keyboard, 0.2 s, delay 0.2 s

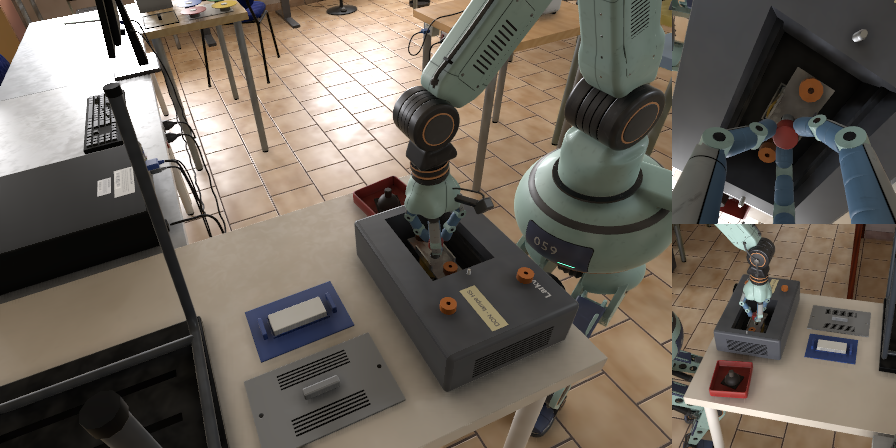R 132 566 600, 13 99 5, -92 14 -36, 20, tips 0 -17 146, 17 9 146, -15 9 146. Base. Camera 664, -6 65 76, 100 9 0

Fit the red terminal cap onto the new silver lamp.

> f8 k1 x15
